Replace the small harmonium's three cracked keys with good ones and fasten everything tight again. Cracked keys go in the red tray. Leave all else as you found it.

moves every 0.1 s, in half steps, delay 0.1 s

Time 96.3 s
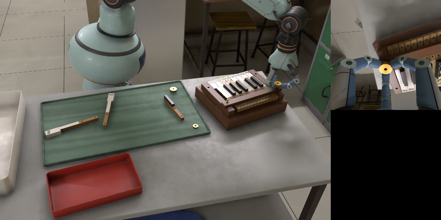C540 R603690507500600500408500539022t500480632i516509632m484509632e534602554

R500500500500458500500m505498497
R500500500500422500500
R500500500500398500500
R500500500500392500500t500504498i494497496m507498496
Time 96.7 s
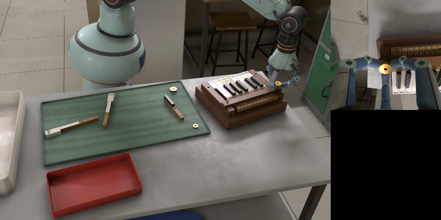C540 R603690507500600500400500495022t500480632i516509632m484509632e534602554

R500500500500394500500i493496496m507497496
R500500498500392500500t500505498
R500498498500390500500
R500498500500392500500m508497496
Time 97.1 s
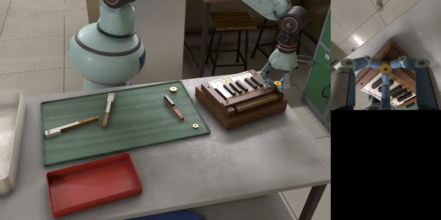C540 R603690507500600500435500424022t500480632i516509632m484509632e534602554

R500500500500390500500
R500500500500390500500
R500500500500392500500
R500500500500390500500
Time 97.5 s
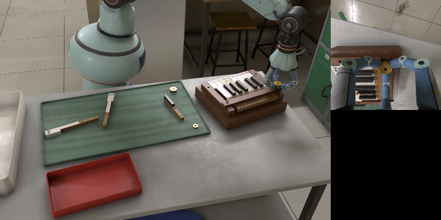C540 R604689507500600500512500401021t500480632i516509632m484509632e534602554

R500500500500392500500
R500500500500394500500
R500500500500394500500
R500500500500390500500
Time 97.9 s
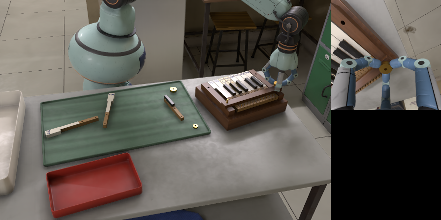C540 R604689507500600500581500441021t500480632i516509632m484509632e534602554

R500500500500390500500
R500500500500390500500
R500500500500390500500
R500500500500390500500
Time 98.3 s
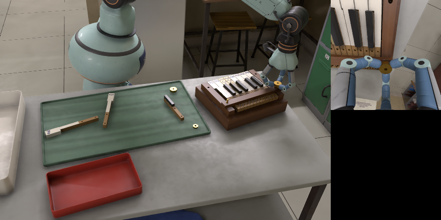C540 R604689507500600500598500520021t500480632i516509632m484509632e534602554

R500500500500390500500
R500500500500392500500
R500500500500392500500
R500500500500392500500
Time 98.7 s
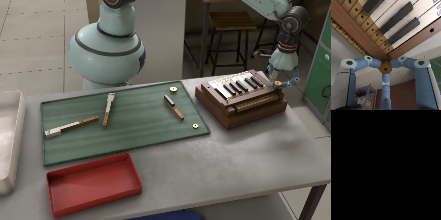C540 R604689507500600500551500586021t500480632i516509632m484509632e534602554

R500500500500392500500
R500500500500392500500t500504497i492497495
R500500500500390498500
R500500500500392498500
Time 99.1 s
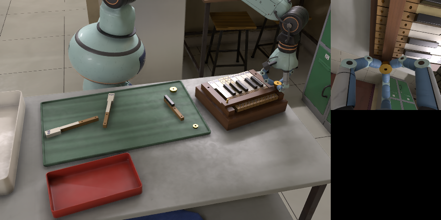C540 R603689507499600500481500598021t500480632i516509632m484509632e534602554

R500498500500418500500
R500498500500462500500
R500500500500490500500t500503499i494498497m506497497
Rt500502499i495498497m505498497
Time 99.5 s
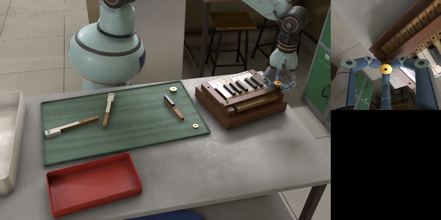C540 R603689507500600500430500571021t500480631i516509632m484509632e534602554

hold
Rt500501500i497499499m503499499
Rt500501500i499500500m501500500
R500500500500504500500t500498500i502501500m498501500
R500500500500510500500t500497500i502501500m497502500
R500500500500534500500t500497499
